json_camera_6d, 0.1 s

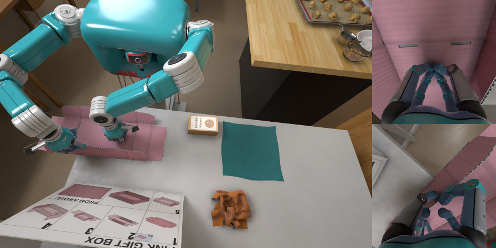R -435 92 688, -4 47 88, 13 -87 47, 5, tips 0 1 122, 19 0 91, 0 20 91, -19 0 91. L -280 57 761, -5 47 88, 61 71 -35, 4, tips 0 9 123, 9 0 123, 0 -8 123, -8 0 123. Base. Camera 1488, 5 -46 -88
{"right": {"position": [-0.435, 0.092, 0.688], "rotation": [-0.991, -0.135, 0.022, 0.130, -0.873, 0.471], "gripper": 0.005, "thumb": [0.000, 0.001, 0.122], "index": [0.019, 0.000, 0.091], "middle": [0.000, 0.020, 0.091], "ring": [-0.019, 0.000, 0.091]}, "left": {"position": [-0.280, 0.057, 0.761], "rotation": [0.789, -0.522, 0.324, 0.612, 0.710, -0.347], "gripper": 0.004, "thumb": [0.000, 0.009, 0.123], "index": [0.009, 0.000, 0.123], "middle": [0.000, -0.008, 0.123], "ring": [-0.008, 0.000, 0.123]}, "base": [0.000, 0.000, 0.000]}

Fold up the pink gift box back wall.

{"right": {"position": [-0.433, 0.088, 0.697], "rotation": [-0.991, -0.134, 0.022, 0.129, -0.877, 0.463], "gripper": 0.000, "thumb": [0.000, 0.007, 0.118], "index": [0.019, 0.000, 0.092], "middle": [0.000, 0.019, 0.091], "ring": [-0.019, 0.000, 0.092]}, "left": {"position": [-0.279, 0.063, 0.775], "rotation": [0.791, -0.524, 0.316, 0.611, 0.712, -0.347], "gripper": 0.007, "thumb": [0.000, 0.008, 0.122], "index": [0.010, 0.000, 0.124], "middle": [0.000, -0.012, 0.125], "ring": [-0.011, 0.000, 0.124]}, "base": [0.000, 0.000, 0.000]}
